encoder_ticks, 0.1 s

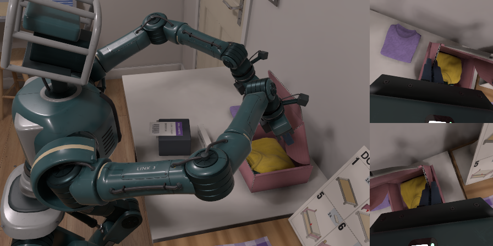R joints 108 26 -96 78 -103 76 61, 636 -126 189, 55 -3 -84, -10 -99 -3, 3. L joints 114 18 -106 75 86 -71 66, 632 78 190, 54 2 -84, 10 -99 4, 3. Torso joints 253. Base. Camera 154 -796 830, 20 77 -61, 97 -22 3
3274,2339,952,2940,881,2913,2743,3,3348,2248,836,2901,3027,1245,2796,3,253,0,0,2048

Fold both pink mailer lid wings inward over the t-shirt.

3274,2353,945,2976,856,2902,2770,4,3352,2263,830,2941,3002,1260,2837,4,253,0,0,2048
